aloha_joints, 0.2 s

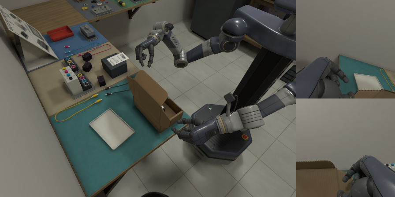R joints 51 56 -19 92 69 -74 21, 582 -320 1026, 47 67 -58, 87 -24 43, 10, tips 15 28 124, 15 63 125, 6 43 74, -10 40 66, -21 39 60. L joints -17 64 15 76 15 -78 45, 682 6 1006, 24 -83 -50, -96 -28 0, 11, tips 15 -28 124, 15 -65 126, 6 -44 74, -10 -40 66, -21 -39 59. Torso joints 397. Base. Camera 965 184 1562, -39 -49 -78, -79 61 1
[-0.291, 1.110, 0.267, 1.323, 0.261, -1.365, 0.792, 0.12, 0.015, -0.028, 0.124, 0.015, -0.065, 0.126, 0.006, -0.044, 0.074, -0.010, -0.040, 0.066, -0.021, -0.039, 0.059, 0.884, 0.984, -0.329, 1.600, 1.207, -1.288, 0.363, 0.10, 0.015, 0.028, 0.124, 0.015, 0.063, 0.125, 0.006, 0.043, 0.074, -0.010, 0.040, 0.066, -0.021, 0.039, 0.060, 0.397, 0.000, 0.000, 0.000]

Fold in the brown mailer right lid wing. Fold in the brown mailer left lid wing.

[-0.291, 1.110, 0.267, 1.323, 0.262, -1.365, 0.792, 0.12, 0.015, -0.028, 0.125, 0.015, -0.065, 0.126, 0.006, -0.044, 0.074, -0.009, -0.040, 0.066, -0.021, -0.039, 0.059, 0.868, 1.082, -0.315, 1.407, 1.249, -1.351, 0.397, 0.11, 0.015, 0.028, 0.124, 0.015, 0.065, 0.125, 0.006, 0.043, 0.074, -0.010, 0.040, 0.066, -0.021, 0.039, 0.060, 0.397, 0.000, 0.000, 0.000]
